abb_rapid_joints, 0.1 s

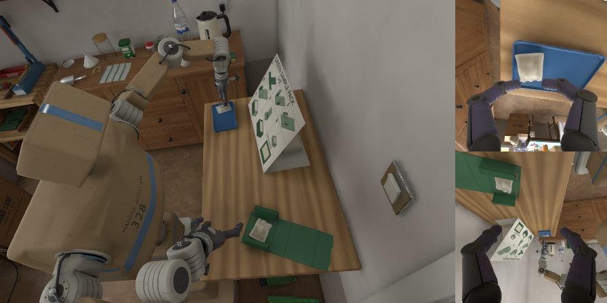R joints 94 45 -63 132 -70 10 19, 334 -89 209, 16 63 -76, -97 24 0, 103, tips 0 -60 146, 0 59 147. L joints 121 58 -147 61 -77 30 -168, 332 602 57, -13 -3 -99, 26 -96 0, 32, tips 0 25 130, 0 -24 131. Torso joints 479. Base. Camera 464 -380 922, -11 61 -79, 99 -3 -16
T_ROB_R: MoveAbsJ [94.2,44.5,-63.4,132.4,-70.1,9.7,19.3], vmax, fine, tool0;
T_ROB_R: g_MoveTo 102.5;
T_ROB_R: Set_thumb [0.0,-60.0,146.3];
T_ROB_R: Set_index [0.0,59.1,146.8];
T_ROB_L: MoveAbsJ [120.8,57.6,-147.5,60.7,-77.2,30.4,-168.2], vmax, fine, tool0;
T_ROB_L: g_MoveTo 32.0;
T_ROB_L: Set_thumb [0.0,24.7,129.6];
T_ROB_L: Set_index [0.0,-23.9,130.7];
Set_torso [478.8];
Set_base [0.0,0.0,0.0];

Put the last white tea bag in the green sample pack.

T_ROB_R: g_MoveTo 102.8;
T_ROB_R: Set_thumb [0.0,-59.2,146.0];
T_ROB_R: Set_index [0.0,59.0,147.2];
T_ROB_L: MoveAbsJ [119.7,57.7,-147.1,60.7,-76.3,30.2,-167.6], vmax, fine, tool0;
T_ROB_L: g_MoveTo 31.9;
T_ROB_L: Set_thumb [0.0,24.8,129.6];
T_ROB_L: Set_index [0.0,-23.5,130.8];
Set_base [-0.1,0.0,0.0];
